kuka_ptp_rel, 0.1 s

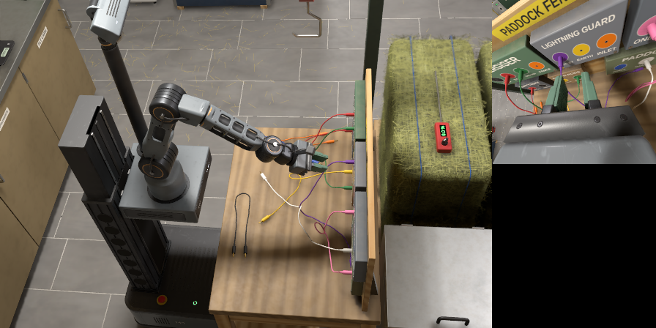R joints 7 13 110 -81 -14 -92, 625 -24 302, 86 13 -49, 2 -98 -22, 27. Torso joints 524. Base. Camera 699 -1162 1812, -17 59 -79, 98 14 -10

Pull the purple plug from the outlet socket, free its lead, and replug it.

PTP_REL {A1 -1.64, A2 1.96, A3 -1.96, A4 0.11, A5 1.23, A6 1.32}
